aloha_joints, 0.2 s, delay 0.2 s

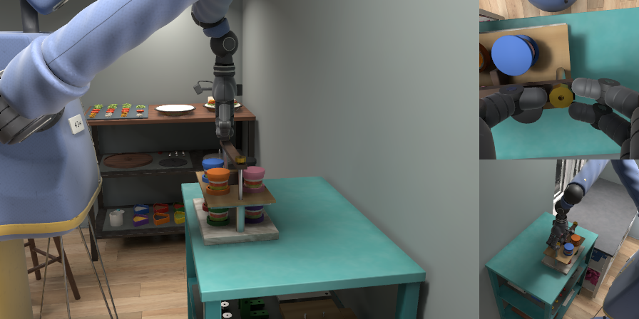R joints 126 17 -102 124 -69 28 112, 537 59 211, 0 0 -100, 7 100 0, 25, tips 0 -25 158, 15 23 160, -15 22 159. Torso joints 615. Base. Camera 454 -1282 530, 9 96 -27, 100 -9 0
[2.204, 0.291, -1.786, 2.161, -1.206, 0.485, 1.959, 0.17, 0.000, -0.025, 0.158, 0.015, 0.023, 0.160, -0.015, 0.022, 0.159, 0.615, 0.000, 0.000, 0.000]

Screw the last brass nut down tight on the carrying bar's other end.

[2.243, 0.279, -1.832, 2.155, -1.156, 0.504, 1.182, 0.17, 0.000, -0.025, 0.158, 0.015, 0.023, 0.160, -0.015, 0.023, 0.160, 0.615, 0.000, 0.000, 0.000]
